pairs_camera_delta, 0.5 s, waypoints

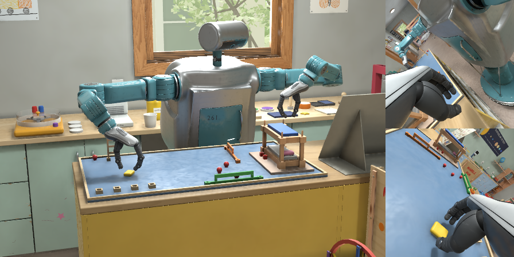R -216 124 1812, 2 97 24, 97 3 -23, 40, tips 15 19 125, 24 74 125, 7 74 126. L 393 -59 2194, 1 97 24, 99 -5 16, 22, tips 15 -28 124, 23 -65 125, 6 -65 125. Base. Camera 591, -1 -97 -24

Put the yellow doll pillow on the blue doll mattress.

R: position x=+0 y=+14 z=+5 rotation rx=-0.4 ry=-0.1 rz=+0.5 grip=+1 thumb thumb_x=+0 thumb_y=+0 thumb_z=+0 index index_x=+0 index_y=+0 index_z=+0 middle middle_x=+0 middle_y=+0 middle_z=+0 | L: position x=+0 y=+0 z=+0 grip=+1 thumb thumb_x=+0 thumb_y=+0 thumb_z=+0 index index_x=+0 index_y=+1 index_z=+1 middle middle_x=+0 middle_y=+0 middle_z=+0 | base forward=+0 left=+0 turn_left=+0.0
